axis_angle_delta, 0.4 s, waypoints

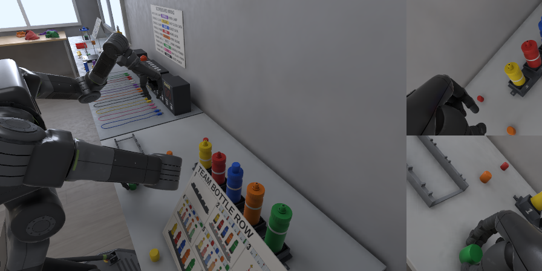R 271 59 20, 0 0 -100, 98 18 0, 25, tips 15 24 124, 24 64 126, 6 65 126, -10 41 66, -21 39 60. L 452 119 351, 0 0 -100, -91 42 0, 8, tips 15 -30 125, 15 -63 126, 6 -43 75, -10 -40 66, -22 -39 59. Base. Camera 82 -684 732, 51 66 -56, 79 -62 -1

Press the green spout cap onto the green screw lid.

right position: 0.1 -0.1 1.0; gripper: 0.7; thumb: 0.2 2.1 -0.6; index: -0.1 -0.9 -0.3; middle: 0.0 -1.0 -0.4; ring: 0.0 0.0 -0.3; little: 0.1 0.0 -0.3
left position: 0.0 0.0 0.0; thumb: 0.0 0.0 0.0; index: 0.1 0.0 0.0; middle: 0.0 0.0 -0.1; ring: 0.0 0.0 0.0; little: 0.0 0.0 0.0
base: 0.0 0.0 0.0
